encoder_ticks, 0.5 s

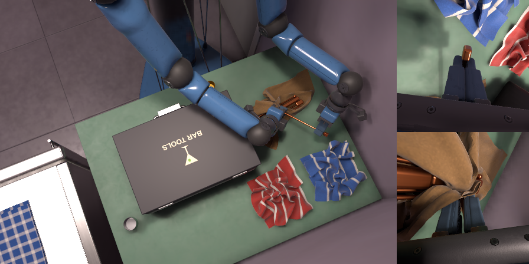R joints -33 27 58 47 -80 -16, 439 213 47, -31 66 -68, -55 46 70, 10. L joints 21 12 95 25 -92 -166, 557 294 81, 36 -32 -88, 42 -78 46, 5. Torso joints 687. Base. Camera 674 -210 1339, -21 8 -97, 37 93 0
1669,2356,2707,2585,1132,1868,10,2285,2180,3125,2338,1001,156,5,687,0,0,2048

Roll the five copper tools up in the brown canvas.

1669,2353,2708,2582,1123,1872,7,2280,2155,3155,2335,1010,161,0,687,0,0,2048
